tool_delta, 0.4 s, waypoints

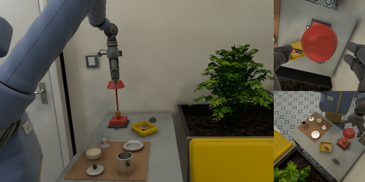R -134 176 1158, 1 100 1, -11 -1 99, 116, tips 0 -70 176, 15 68 178, -15 68 178. Base. Camera 1279, -1 22 98, 100 6 0

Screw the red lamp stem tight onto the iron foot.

R500500424500500500501t500500500i500500500m500500500 B500500500
